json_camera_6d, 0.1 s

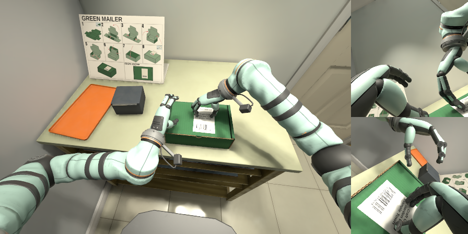R 106 -9 533, 2 61 79, -98 -15 14, 40, tips 13 13 104, 18 65 105, 3 67 106. L 0 -23 475, 44 -28 85, 4 96 29, 62, tips 13 -2 105, 18 -78 105, 4 -76 106. Base. Head 7 43. Camera 1328, -2 -61 -79
{"right": {"position": [0.106, -0.009, 0.533], "rotation": [-0.202, 0.777, -0.596, -0.979, -0.145, 0.142], "gripper": 0.040, "thumb": [0.013, 0.013, 0.104], "index": [0.018, 0.065, 0.105], "middle": [0.003, 0.067, 0.106]}, "left": {"position": [0.000, -0.023, 0.475], "rotation": [0.895, 0.089, -0.437, 0.044, 0.957, 0.286], "gripper": 0.062, "thumb": [0.013, -0.002, 0.105], "index": [0.018, -0.078, 0.105], "middle": [0.004, -0.076, 0.106]}, "base": [0.000, 0.000, 0.000], "head": [0.120, 0.751]}

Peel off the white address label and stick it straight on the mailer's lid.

{"right": {"position": [0.106, -0.009, 0.527], "rotation": [-0.200, 0.775, -0.599, -0.979, -0.143, 0.142], "gripper": 0.040, "thumb": [0.013, 0.014, 0.105], "index": [0.018, 0.066, 0.105], "middle": [0.003, 0.066, 0.105]}, "left": {"position": [-0.035, -0.060, 0.489], "rotation": [0.895, 0.082, -0.438, 0.056, 0.954, 0.293], "gripper": 0.070, "thumb": [0.013, 0.002, 0.105], "index": [0.018, -0.081, 0.105], "middle": [0.003, -0.081, 0.105]}, "base": [0.000, 0.000, 0.000], "head": [0.120, 0.751]}
